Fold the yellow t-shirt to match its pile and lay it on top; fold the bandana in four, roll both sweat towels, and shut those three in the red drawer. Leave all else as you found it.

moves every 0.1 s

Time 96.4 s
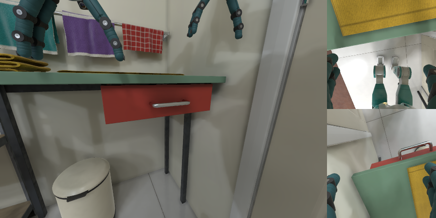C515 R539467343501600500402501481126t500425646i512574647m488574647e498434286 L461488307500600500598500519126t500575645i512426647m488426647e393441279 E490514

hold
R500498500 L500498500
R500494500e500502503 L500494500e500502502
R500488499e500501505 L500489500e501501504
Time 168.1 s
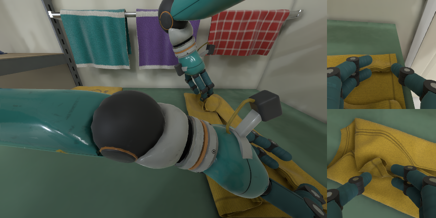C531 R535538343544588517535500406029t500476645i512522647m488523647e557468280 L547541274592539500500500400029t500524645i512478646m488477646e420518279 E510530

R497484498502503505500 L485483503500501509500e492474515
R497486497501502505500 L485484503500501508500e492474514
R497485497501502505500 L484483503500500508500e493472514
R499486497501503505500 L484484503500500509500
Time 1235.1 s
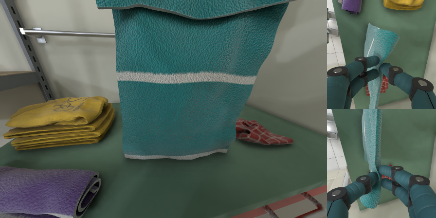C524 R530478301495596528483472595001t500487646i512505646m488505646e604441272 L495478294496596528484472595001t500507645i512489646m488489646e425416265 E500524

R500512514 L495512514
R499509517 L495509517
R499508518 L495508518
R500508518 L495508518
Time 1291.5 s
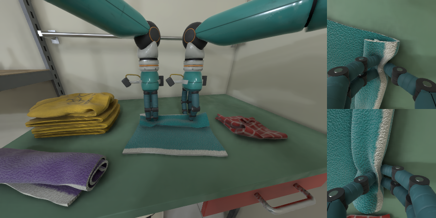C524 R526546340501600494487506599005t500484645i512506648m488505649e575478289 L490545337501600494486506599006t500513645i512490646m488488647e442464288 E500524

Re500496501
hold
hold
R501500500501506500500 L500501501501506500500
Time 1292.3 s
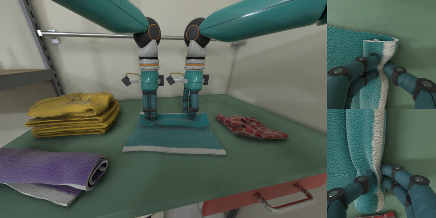C525 R526545340500600503499497600005t500484645i512506647m488505649e580475289 L490544337500600503499497600006t500512645i512490646m488489647e439461288 E500524

R500494493513501500500 L500493494513501500500
R500494492514500500500 L500493492514500500500
R500497490513500500500 L500496491513500500500
R499496490513500500500 L500496491513500499500
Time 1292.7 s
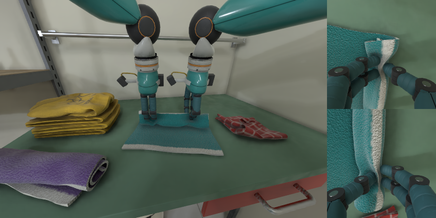C524 R526543337500597523500477597004t500484645i512506647m488506649e589473286 L490542334499597523500477597004t500511645i512490646m488490646e435452286 E500524

R499497490514500500500 L500497491514500499500t500491496i500507497
R500498490514500500500 L499498490513500500500
R500499490513500500500 L499499489513500500500
R499500490513500500500e507499497 L499500489513500500500e504490498
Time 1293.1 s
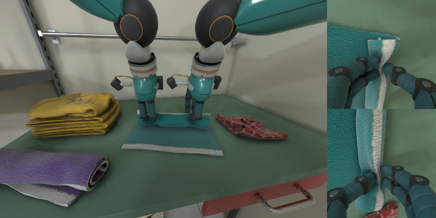C525 R525542333500590543499457590004t500485645i512506647m488506649e594472284 L490541330500590543500457590003t500511645i512491646m488491646e433445284 E500524

R499501489513500500500 L499501490513500500500
R499501489514500500500 L500502490514500500500
R499502489513500500500 L499503490513499500500
R500503490510500500500 L499503490510499500500
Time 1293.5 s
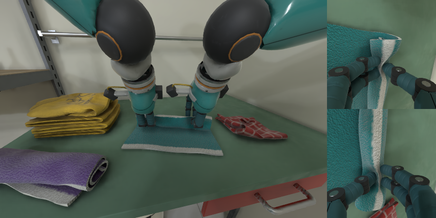C525 R525542329500580560499440580004t500485645i512506647m488506649e596474283 L489541326499580560500440580003t500511644i512491646m488491646e435445284 E500524

R499503490507500500500 L499502491507500500500
R499504490505500500500 L499504491505500500500
R499505490504500500500 L499505492503500500500
R500505491 L499505492502500500500
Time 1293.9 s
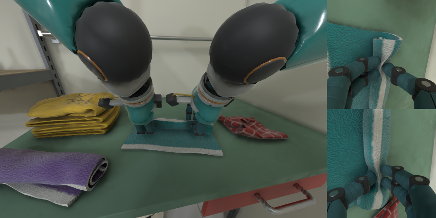C525 R525543324500574567500433574004t500485645i512506647m488506649e596477283 L489542323499575567500433575002t500511644i512491646m488491646e436448285 E500524

R500505491501500500500 L499505491
R499506491501500500500 L499505491501500500500
R499506491e498503501 L499505492
R499505492e498502501 L499505492501500500500
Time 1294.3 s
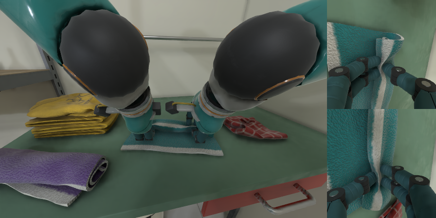C525 R524545320500573568499432573004t500485645i512506647m488506649e595479283 L489544319500573568500432573002t500510644i512491646m488491646e436450285 E500524

R500505492e499503500 L499505492
R500504494500500500500
L500501499
hold
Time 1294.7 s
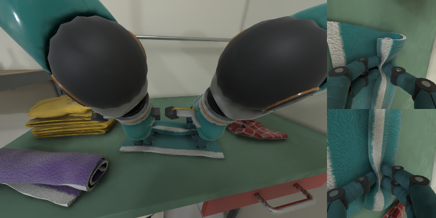C525 R524547318499573568499432573004t500485645i512506647m488506649e595480283 L489546317500573568500432573002t500510644i512491646m488491646e437451286 E500524

hold
R501500496497500500500 L500500496497500500500
R501499492493500500500t500506498i500495497m500492495 L500499493493500500500t500496498i500502499m500503498
R501499494488500500500t500500499i500505498m500504497 L499498494488500500500t500504500i500495500m500496499
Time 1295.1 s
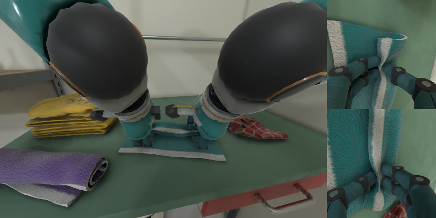C525 R524546316499578563499437578005t500485645i512507647m488507649e596479283 L489546315500578563500437578003t500511644i512491646m488490646e436450285 E500524

R500499498484500499500t500496500i500512499m500512498 L499498498484500500500t500509501i500490501m500491500
R500497500482500499500t500495501i500512500m500512498 L499497501482500501500t500509501i500490501m500491500
R500496500482500500500t500496501i500510500m500511499 L500496501482500500500t500507501m500492501
R500496500482500500500i500505500m500505499 L501495500483500500500t500505501i500498500m500497501
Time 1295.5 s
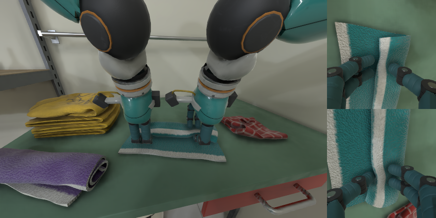C525 R524546315500591540499460591023t500480646i512519646m488520646e596475283 L489545314500591541500459591023t500521645i512481647m488480646e433444283 E500524

R500496500484500500500i500501500m500501500e498490502 L501496500484500500500t500502500
R499498500490500501500e498493501 L500498501489500500500t500499500m500501500
R500501500495500501500i500499500 L500500500495500500500
R500501500498500500500m500499500
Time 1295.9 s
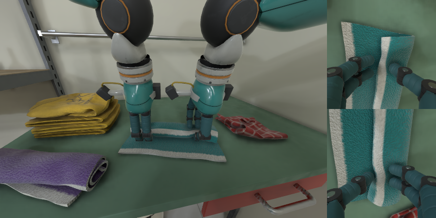C525 R524545315499596528500472596023t500479646i512520647m488520646e596472283 L489544314500596528499472596023t500521645i512481646m488481647e432443283 E500524

Rt500501500
L500501500
hold
hold
R499500502 L499500502 B498500499
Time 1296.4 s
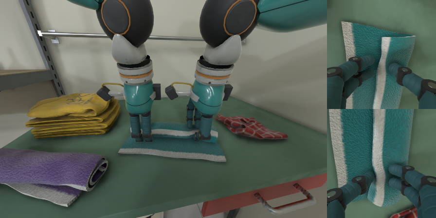C525 R524545315500596528500472596022t500480646i512519646m488519646e595472284 L489544314500596528500472596022t500520645i512481646m488481647e432443283 E500524

R498500506500499500500 L498500505 B495500498
R497500509 L496500508500499500500 B492500496
R496499511500499500500 L496500509500498500500e500500500 B489501494
R495499512 L495500511 B487501493
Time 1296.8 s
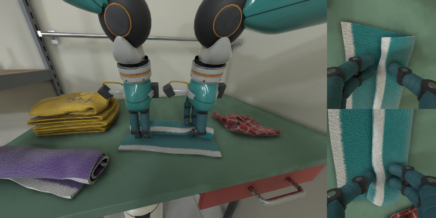C525 R523545319499596527498473596022t500480646i512519646m488519646e593472285 L487544317499596528498472596022t500520645i512481646m488481647e431443283 E500524

R494500513500499500500 L495500512500499500500 B487501493
R495500513500498500500 L495500511500498500500 B488501494
R496500512 L495500511 B489501495
R496500510 L496500509 B491500495
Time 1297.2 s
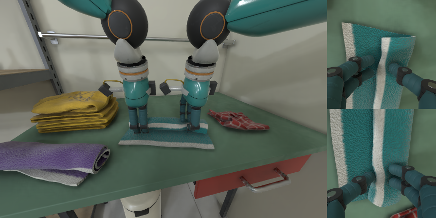C525 R521545325499596527496473596022t500480646i512519646m488519646e590473286 L485544322499596528496472596022t500520645i512481646m488481647e430445283 E500524

R497500506501499500500 L497500506 B494500496
R499500503 B497500499
R500501502500500500500
hold
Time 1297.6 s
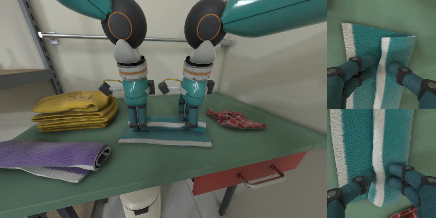C525 R520545326499596528496472596022t500480646i512519646m488519646e590473286 L485544323499596528496472596022t500520645i512481646m488481647e430445283 E500524

hold
L500500500500499500500
hold
hold
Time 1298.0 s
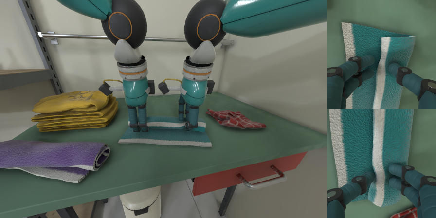C524 R520545326499596528496472596022t500480646i512519646m488519646e589473286 L485544323499596528496472596022t500520645i512481646m488481647e430445283 E500524

R500495499t500497500i500502500m500502500 L500494499t500503500i500497500m500498500
R500489499t500492500i500507500m500507500 L500488499t500507500i500493500m500493500
R500487499499500500500 L500486500499500500500i500493500
R500489500496501500500 L500489501497501500500
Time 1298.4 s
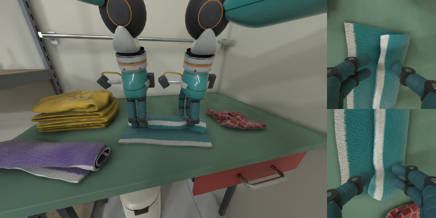C524 R520541325499596526496474596035t500473646i512525647m488525646e590471286 L485540323499596527496473596034t500526646i512475647m488475647e429443282 E500524

R501492505492501500500 L500492506493501500500
R501494508490501499500 L500495511489501500500
R500496511489502499500 L500497513488502500500
R500496512489502500500 L501497514489502500500
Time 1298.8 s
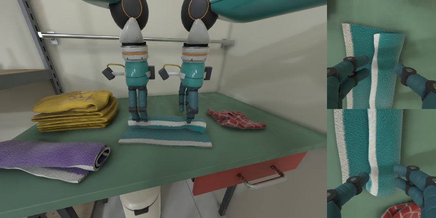C525 R520538329500599511498489599037t500472646i512526647m488526646e586470287 L485537327500599511498489599036t500527645i512474647m488474647e429446283 E500524

R501497512489502500500 L501498515489502500500
R501499512490501500500 L501500515490502500500
R500501513492501500500 L500501514492501500500
R500502513495501500500 L500502514495500500500
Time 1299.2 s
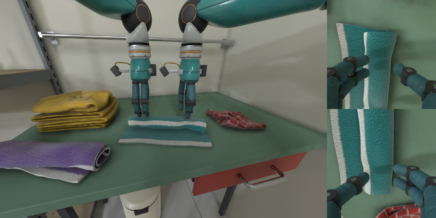C525 R521538334500600497500503600037t500472646i512526647m488526646e579472289 L485537333500600497500503600036t500527645i512474647m488474647e434454286 E500524

R499503513496500500500 L500504513496500500500
R500506512496500500500 L500506512496500500500
R500509509494500500500 L500510508494500501500
R500512505493500500500 L500513504493500501500e518516503
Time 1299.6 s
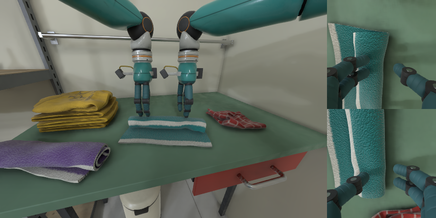C525 R520541338500599489500511599037t500472646i512526647m488526646e572474290 L485540337500599489500511599036t500527645i512474647m488474647e440461288 E500524

R500514502493500500500 L500515501492500500500e517517502
R500514501492500500500 L499514501493500500500e517520501
R500514500492500500500 L499515500493500500500e518522500
R499513500494500500500 L499514499493500500500
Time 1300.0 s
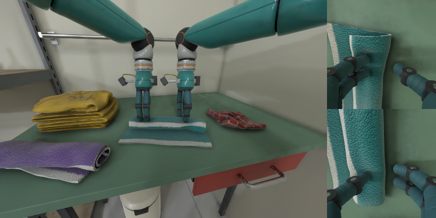C524 R521547338499597478500522597037t500473646i512526647m488526646e563479290 L485546338500597478500522597036t500527645i512474646m488474647e448469288 E500524

R500509499496500499500 L500511499
R500503500
Li500499501
hold
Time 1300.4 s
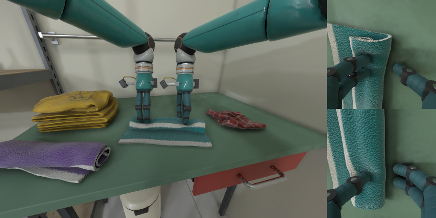C524 R520549338500597475500525597036t500473645i512526647m488526646e559481290 L485547337500597475500525597036t500527645i512474646m488474646e451473288 E500524

Rt500504500i500496500m500496500 Lt500496500i500502501m500504500
R501500500501500500500t500505500i500495500 L500503499t500495500i500503501m500505500
R500500499t500505500i500495500m500495500 L500502498500500500500t500495500i500504501
R501500499t500505500i500495500m500495500 L499502498t500495500i500504501m500504500
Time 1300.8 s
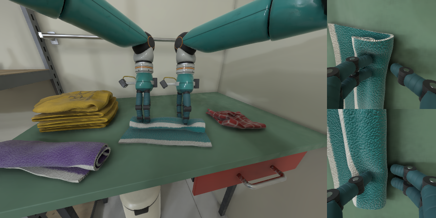C524 R520548337500597475500525597028t500476646i512521647m488522646e560481290 L485546337500597474500526597027t500522645i512478646m488477646e451472288 E500524

R501500499t500505500i500495500m500496500 L500503497t500495500i500504500m500504500
R500500499t500505500i500495500m500496500 L500502497500500501500t500495500i500504500m500504500
R501500499501500500500t500506500i500495500m500496500 L500502497t500495500i500504501m500504501
R501500498t500506500i500495500m500496500 L500502497t500495500m500503501
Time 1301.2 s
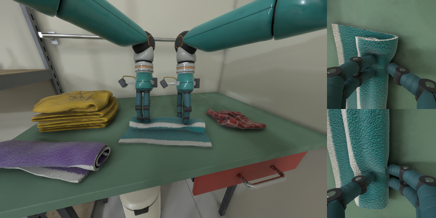C524 R520548336500597475500525597019t500480646i512516647m488517646e562480290 L485546335500596474500526596017t500517646i512483646m488482646e450471288 E500524

R501500498501500500500t500506499i500495500m500495500 L500502497t500495500i500503501m500504501
Rt500507499i500494500m500495500 L500502498501500500500t500494500i500504500m500505500
R500501500501500500500t500507499m500495500 Lt500494499i500505500m500505500
Rt500501499i500493499m500495500 L500503499501500500500t500498499m500506500
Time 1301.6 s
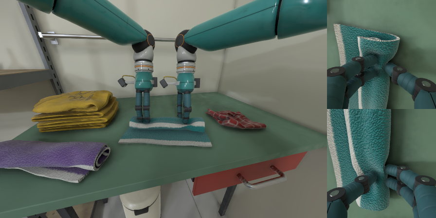C524 R520548336500597476500524597012t500484646i512513647m488513647e563480290 L485546335500597474500526597012t500514646i512485647m488485647e448470288 E500524

R501501501501500500500i500493499m500494499 Li500505500
Ri500493499m500493499 L500503500501500500500i500501500m500507499
R501502501501500500500i500493499 Lt500496498i500502499m500503498
Rt500501499i500493499m500494499 Lt500491497i500505498m500506497
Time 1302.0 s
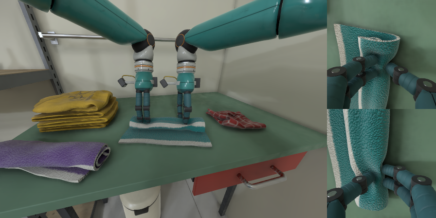C524 R520548336500597477500523597011t500481646i512508647m488509647e564480290 L485546335500597475500525597012t500515646i512486647m488486647e447470288 E500524

Ri500493499m500494499 Lt500487495i500508497m500509496
Ri500493499m500494499 Lt500487495i500509497m500510496
Rt500502500m500494500
Rt500502500m500494500 Lm500509497
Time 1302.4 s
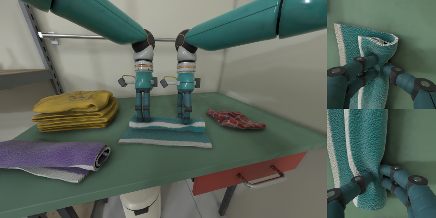C524 R520548336500597477500523597010t500478646i512505648m488505648e564480290 L485545334500597475500525597005t500510645i512487646m488488646e447470288 E500524

Rt500507498i500494497m500496498
Rt500512496i500491496m500493496
Rt500515495i500489495m500491495
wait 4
R501500498506500499500 L499502500507500500500
